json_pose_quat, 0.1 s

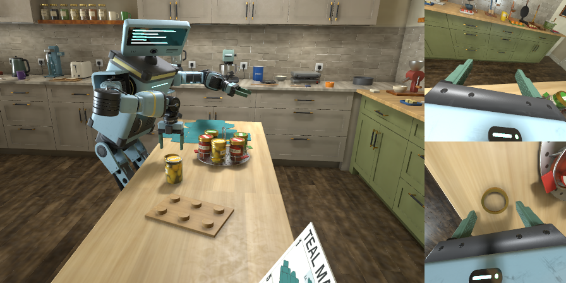R 357 -253 66, 0 1 -100, 98 21 0, 87. L 586 280 250, 96 2 -27, 2 -100 -1, 94. Base. Camera 1001 -1453 553, -32 89 -32, 94 35 1
{"right": {"position": [0.357, -0.253, 0.066], "rotation": [0.004, -0.629, -0.778, -0.002], "gripper": 0.087}, "left": {"position": [0.586, 0.280, 0.250], "rotation": [0.009, -0.796, -0.006, -0.605], "gripper": 0.094}, "base": [0.000, 0.000, 0.000]}

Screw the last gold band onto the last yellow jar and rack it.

{"right": {"position": [0.358, -0.252, 0.053], "rotation": [0.004, -0.629, -0.777, -0.002]}}
